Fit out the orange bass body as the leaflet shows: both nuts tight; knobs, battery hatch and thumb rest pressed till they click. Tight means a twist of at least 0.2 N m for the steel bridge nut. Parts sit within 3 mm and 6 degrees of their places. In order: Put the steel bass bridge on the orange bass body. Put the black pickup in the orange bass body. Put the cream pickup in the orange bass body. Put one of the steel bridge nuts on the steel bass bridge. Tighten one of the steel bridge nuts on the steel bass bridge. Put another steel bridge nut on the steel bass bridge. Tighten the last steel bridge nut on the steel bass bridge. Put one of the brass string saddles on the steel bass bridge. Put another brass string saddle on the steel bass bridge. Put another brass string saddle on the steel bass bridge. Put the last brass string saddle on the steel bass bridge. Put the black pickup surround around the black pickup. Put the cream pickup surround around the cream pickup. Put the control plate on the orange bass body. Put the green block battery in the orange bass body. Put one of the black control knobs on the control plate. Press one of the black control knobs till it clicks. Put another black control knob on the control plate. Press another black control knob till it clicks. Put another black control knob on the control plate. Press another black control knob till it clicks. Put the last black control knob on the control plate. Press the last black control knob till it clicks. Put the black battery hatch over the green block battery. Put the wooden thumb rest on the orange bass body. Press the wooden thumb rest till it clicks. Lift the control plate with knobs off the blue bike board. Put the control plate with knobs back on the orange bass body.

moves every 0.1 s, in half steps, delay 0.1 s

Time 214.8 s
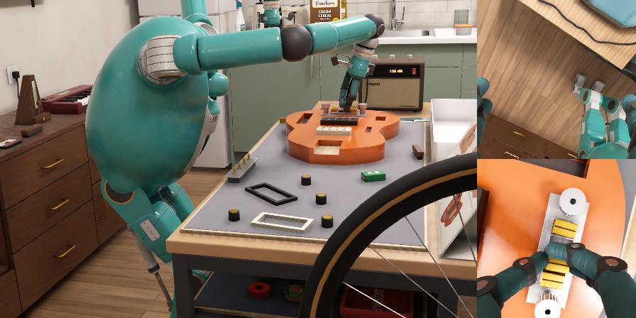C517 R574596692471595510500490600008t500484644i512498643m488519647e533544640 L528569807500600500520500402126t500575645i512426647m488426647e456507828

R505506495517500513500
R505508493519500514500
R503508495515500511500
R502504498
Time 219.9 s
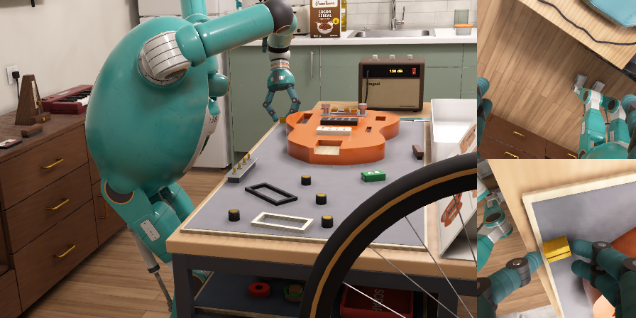C517 R529610720500591458593484466031t500476645i512524647m488523647e524529675 L528569807500600500520500402126t500575645i512426647m488426647e456507828

Rt500503500i500497500m500497500
Rt500504501i500495500m500494500
Ri500494500
Rt500504500i500495500m500495500
Rt500505500i500499500m500494500
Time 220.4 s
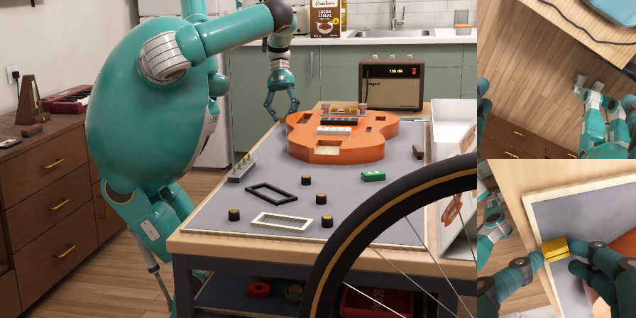C517 R530610720500591458593484466021t500480646i512519647m488518647e524528675 L528569807500600500520500402126t500575645i512426647m488426647e456507828

Rt500505500m500494500
Rt500500499m500495500
Rt500499500m500494500
Rm500494500
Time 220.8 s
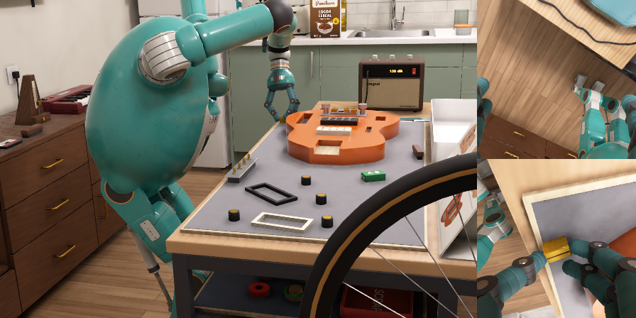C517 R530610720500591458593484466018t500481646i512520647m488512647e524528675 L528569807500600500520500402126t500575645i512426647m488426647e456507828

Rm500494500
Rm500494500
Rt500506498i500495498m500497498
Rt500512496i500490497m500494496
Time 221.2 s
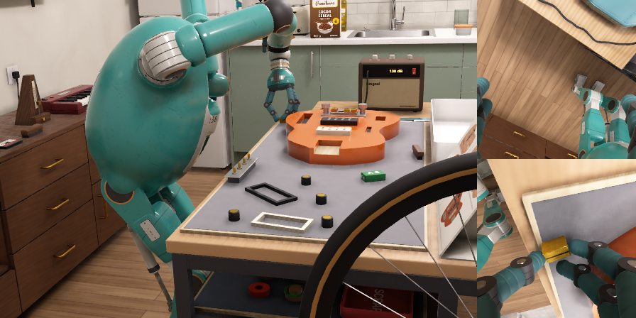C517 R530610720500591458593484466014t500481646i512520647m488505647e524528675 L528569807500600500520500402126t500575645i512426647m488426647e456507828

Rt500515494i500488496m500492495
Ri500488496m500494497
Rt500510496i500486496
Ri500485495
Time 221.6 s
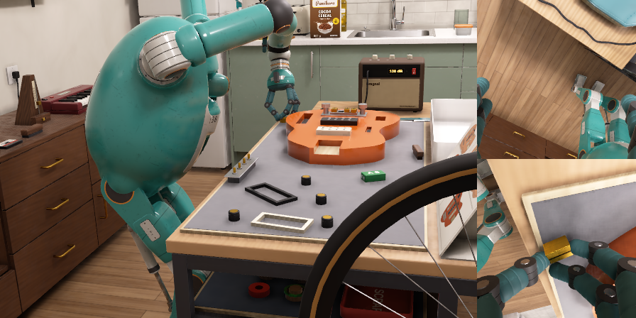C517 R530610720500591458593484466007t500485644i512520647m488499643e524528675 L528569807500600500520500402126t500575645i512426647m488426647e456507828

hold
hold
R507480496
R519460494500496500500
R542442487504474497500
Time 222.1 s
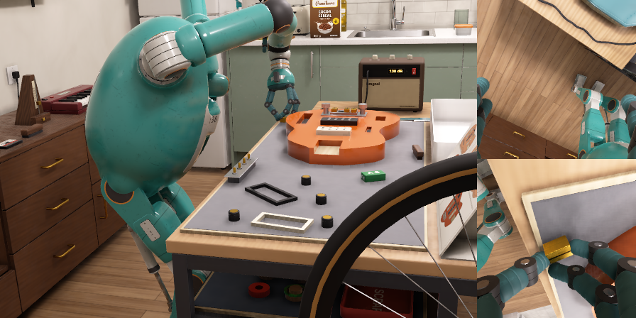C517 R531607720500591458593484466007t500485644i512520647m488499642e524526674 L528569807500600500520500402126t500575645i512426647m488426647e456507828

R563434481505448495500
R574432474507426492500e500448441
R578442471509412494500e502452420
R577450470511406494500e506466401
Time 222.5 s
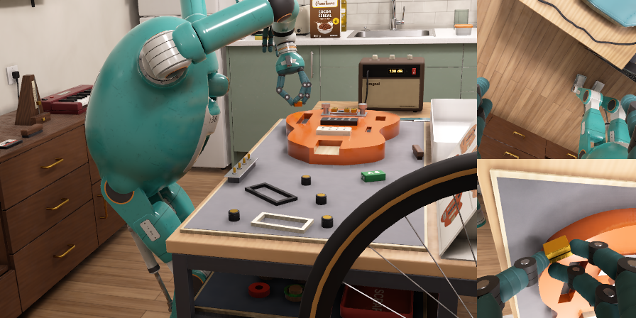C517 R545593716520592466598481506007t500485644i512520647m488499642e525516661 L528569807500600499520499402126t500575645i512426647m488426647e456507828

R578460463511406496500e508486382
R582470454512406498500e505502368
R583486446512410500500e503524369
R572510436508434500500e501534385
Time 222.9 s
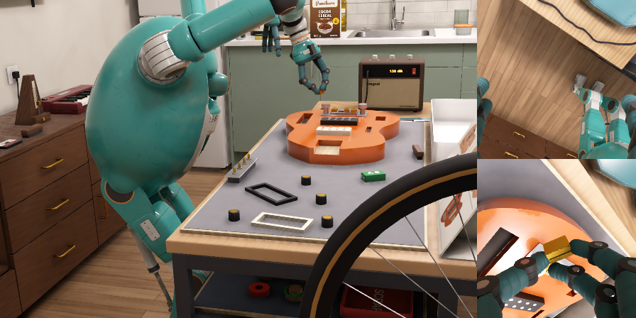C517 R563586708536593496572475565007t500485644i512520647m488499642e526517635 L528569807500600499520499402126t500575645i512426647m488426647e456507828

R555534431504462501500
R531540444
R511536463500496500500
R501522484
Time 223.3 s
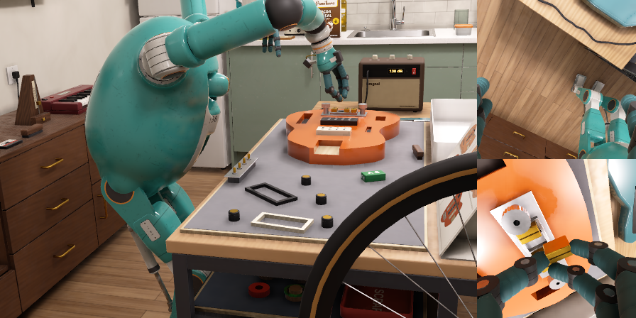C517 R573592695535593508554473580007t500485644i512520647m488499642e525524621 L528569807500600500520500402126t500575645i512426647m488426647e456507828

hold
hold
hold
R498500498
R497504495500500502500t500509497i500484494
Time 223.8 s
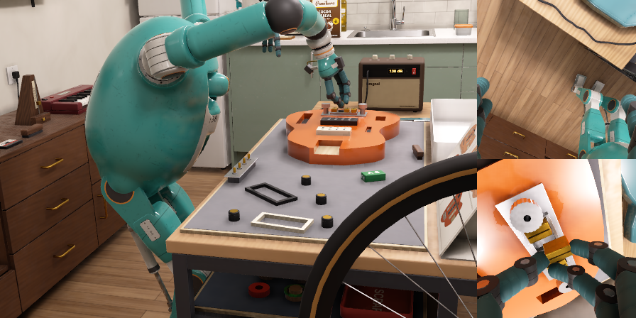C517 R573594694535593508554473580007t500485644i512520647m488499642e525524621 L528569807500600500520500402126t500575645i512426647m488426647e456507828

R498506490
R498508490503500504500
R499508494
R497508496
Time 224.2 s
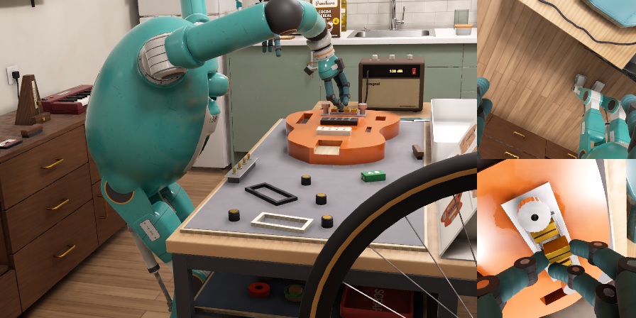C517 R572595692533594509554473580007t500484645i512520647m488498642e525525619 L528569807500600500520500402126t500575645i512426647m488426647e456507828

R498506498
R500506498
R501504496
R501504494498500500500
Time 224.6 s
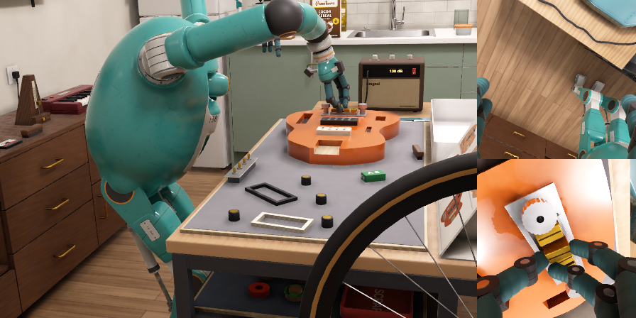C517 R572597692533594509554473580007t500485645i512520647m488498642e525526618 L528569807500600500520500402126t500575645i512426647m488426647e456507828

R500504498488500492500
R497506505478500484500
R495508505481500486500
R497508505488500492500
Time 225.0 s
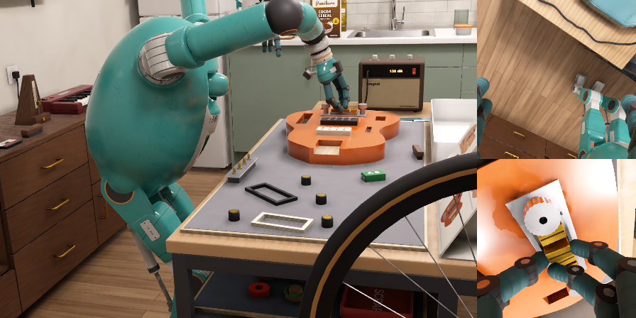C517 R572597692540592500552477582007t500485645i512520647m488497642e526524623 L528569807500600500520500402126t500575645i512426647m488426647e456507828

R498506502495500497500
R500500500500500500500m500502502
R502500498503500504500
R502500498
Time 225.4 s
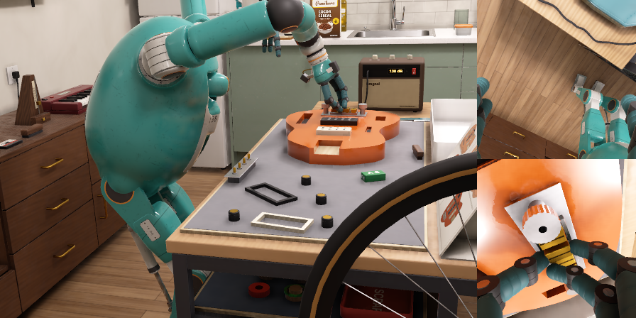C517 R571597692542591497552479583007t500485645i512520647m488497642e526524624 L528569807500600500520500402126t500575645i512426647m488426647e456507828

hold
hold
hold
R500502500502500500500t500508497i500485495m500501501
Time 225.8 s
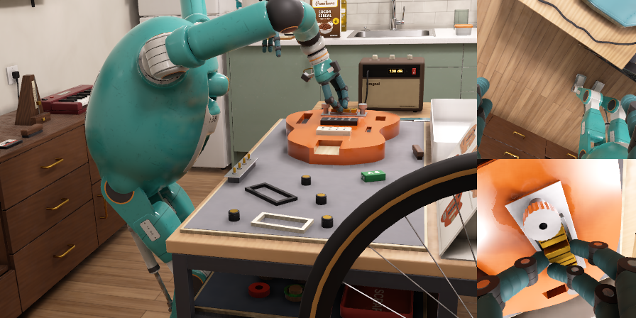C517 R571597692541591498552479583007t500485645i512520647m488498642e526524624 L528569807500600500520500402126t500575645i512426647m488426647e456507828

R500502498502500502500t500504499i500493498
Rt500499500i500501500m500501500
Rt500498500i500502500m500502500
Rt500497500i500503500m500503500
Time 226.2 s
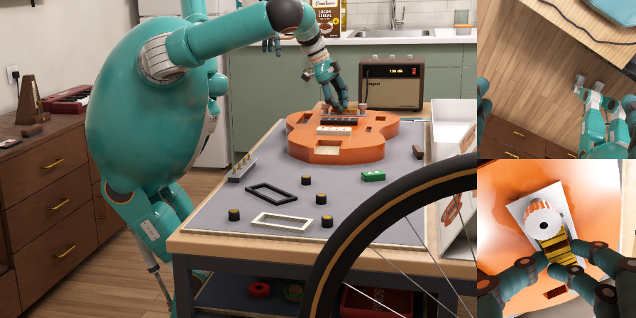C517 R571597692540591499552478582009t500483645i512521647m488498642e526524623 L528569807500600500520500402126t500575645i512426647m488426647e456507828

Rt500496500i500503500m500505501
Rt500493500i500507500m500518503
Rt500495500i500505500m500526504
Ri500502500m500529504
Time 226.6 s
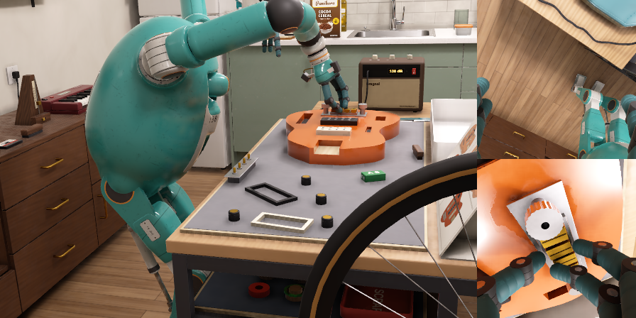C517 R571598692540592499552478582021t500478645i512526647m488507643e526524623 L528569807500600500520500402126t500575645i512426647m488426647e456507828

Rt500499500i500497499m500519502
Ri500495499m500504501
Rm500496501
Ri500498500
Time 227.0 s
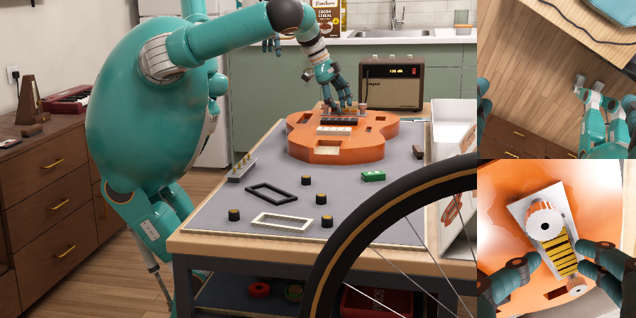C517 R571598692540592499552478582033t500476645i512525646m488528646e526524623 L528569807500600500520500402126t500575645i512426647m488426647e456507828

R498498500
hold
R500498500
hold
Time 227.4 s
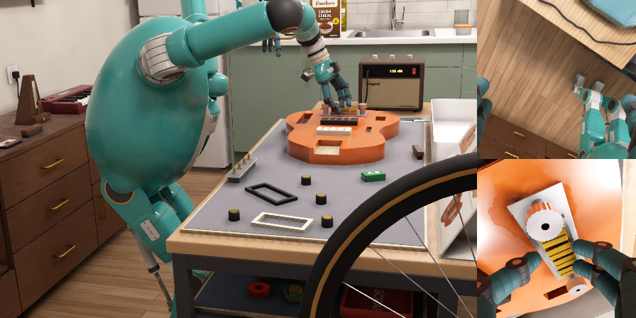C517 R571597692540592499552478582030t500476645i512524646m488523647e526524623 L528569807500600500520500402126t500575645i512426647m488426647e456507828

hold
R497480495
R490462480t500495500i500504500m500504500
R474462442500502502500t500487500i500512500m500512500
R460478404501504504500t500482500i500518500m500518500
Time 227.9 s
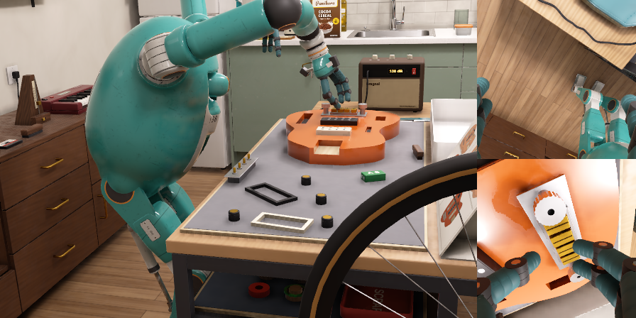C517 R569591686540592499553478582038t500471646i512527647m488527647e523521617 L528569807500600499520499402126t500575645i512426647m488426647e456507828

R451490382502506508500i500514500e439486394
R448496376502510510500e429490396
R446498378500512512500e425498403
R446502378501514514500e417506407
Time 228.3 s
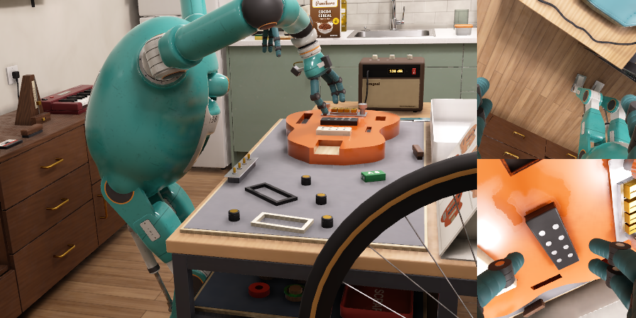C517 R557590660534594498559480578066t500458645i512541647m488541647e508519594 L528569807500600499520499402126t500575645i512426647m488426647e456507828

R448504378503514514500e408510413
R448508376503514514500e402512422
R448508376501514516500
R448508378503514516500
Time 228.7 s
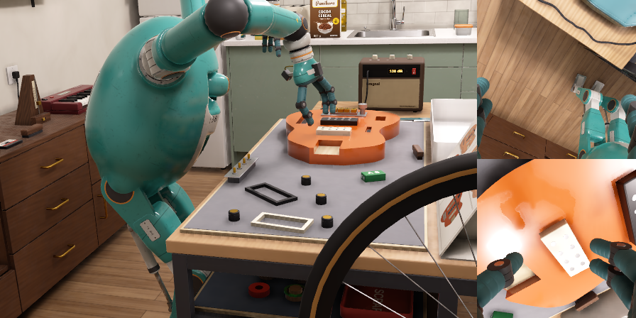C517 R546591634524597497569485571066t500458645i512541647m488542647e487522577 L528569807500600499520499402126t500575645i512426647m488426647e456507828

R448510378503514514500
R450512378503516514500
R450514378503516514500
R448514378505514513500
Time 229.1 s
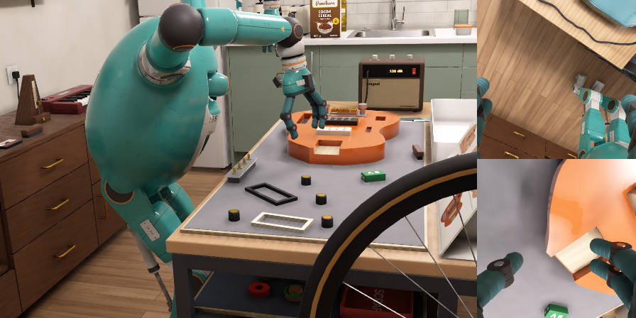C517 R534594608514599498577491563066t500458645i512541647m488542647e464526568 L528569807500600499520499402126t500575645i512426647m488426647e456507828

R448514378505512513500
R448516378504512511500
R448520378504510509500
R450522378502508508500e445512501
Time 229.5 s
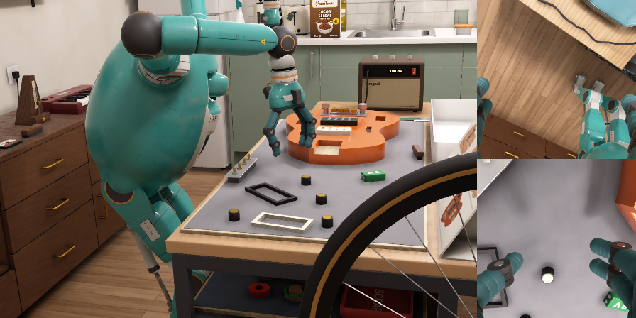C517 R523597581506600501583495556066t500458645i512541647m488542647e446528567 L528569807500600499520499402126t500575645i512426647m488426647e456507828

R451526384501506506500e453512502
R456528395501504504500e466506503
R465528421e478504503
R478528454
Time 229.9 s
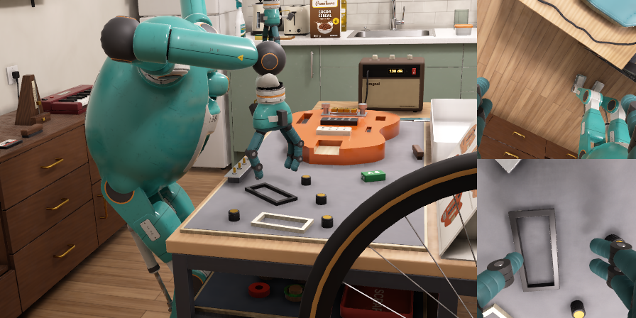C517 R513603559502600503585497553066t500457645i512541647m488542647e439530567 L528569807500600500520500402126t500575645i512426647m488426647e456507828

R492516479
hold
hold
hold
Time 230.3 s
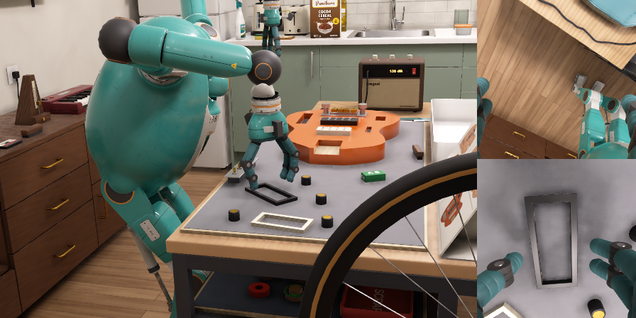C517 R512605557502600502585497553066t500457645i512541647m488542647e438530567 L528569807500600500520500402126t500575645i512426647m488426647e456507828

R500514500t500502500i500499500m500499500
R498530500t500506500i500496500m500496500
R498532500t500502500i500499500m500499500
R500526500t500505500i500496500m500496500
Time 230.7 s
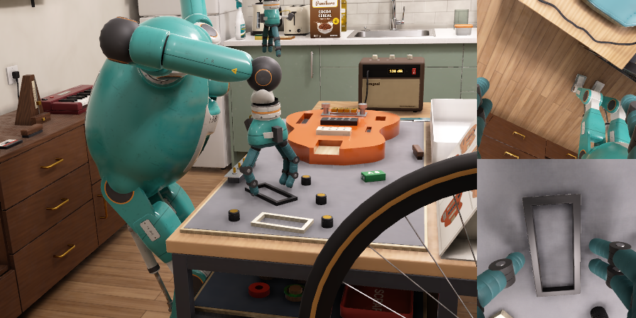C517 R512610557502600502585497553061t500461645i512539647m488540647e439530567 L528569807500600500520500402126t500575645i512426647m488426647e456507828

R500516500t500499500i500499500m500499500
Rt500504500i500496500m500496500
Rt500505500i500495500m500495499
Ri500495500m500495500
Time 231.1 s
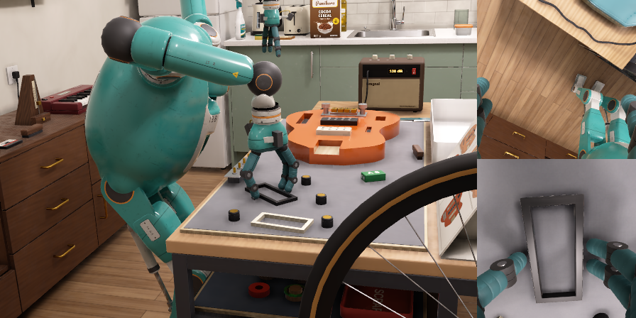C517 R512611556501600501585498553057t500462645i512536647m488536647e440530567 L528569807500600499520500402126t500575645i512426647m488426647e456507828

Ri500495500m500495500
R502508502t500505501i500495500m500495500
Ri500495500m500495500
Rt500500501i500499500m500499500
Rt500504499i500498499m500498499
Rt500508499i500496499m500496499
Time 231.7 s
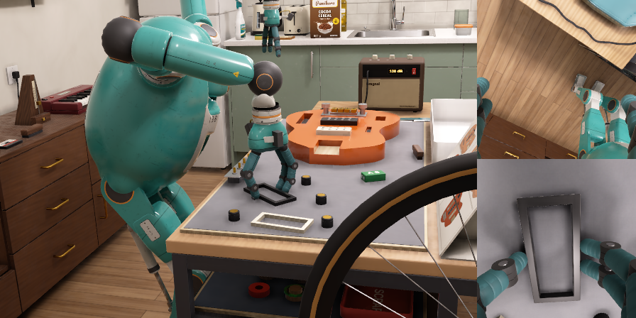C517 R512611557501600501585499553052t500461645i512531646m488531646e440530567 L528569807500600499520500402126t500575645i512426647m488426647e456507828

Rt500509499
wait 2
R502502502i500496499
R502498502
Rm500496499
R500496500
